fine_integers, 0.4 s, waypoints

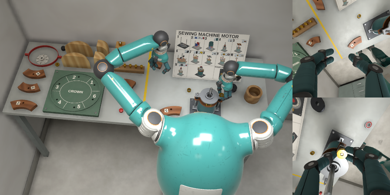R 372 -115 180, -1 0 -100, -87 -50 0, 19, tips 0 -18 145, 12 18 146, -12 18 146. L 416 228 302, 0 0 -100, -51 -86 0, 36, tips 0 27 145, 12 -27 147, -12 -26 147. Base. Camera -605 172 1668, 52 7 -85, 11 -99 -1
37150,-11505,18035,-27157,15781,124,1918,0,-1840,14543,1152,1805,14584,-1152,1772,14611,41574,22761,30196,-30286,8249,11,3643,0,2704,14538,1151,-2655,14679,-1152,-2643,14673,0,0,0

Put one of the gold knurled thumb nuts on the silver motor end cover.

37079,-11749,18241,-17280,26164,10,444,0,-974,14239,1151,1137,14403,-1151,1280,14483,44255,30437,27193,-31223,2323,-49,3624,0,2766,14573,1152,-2618,14701,-1151,-2605,14695,12,-14,-2
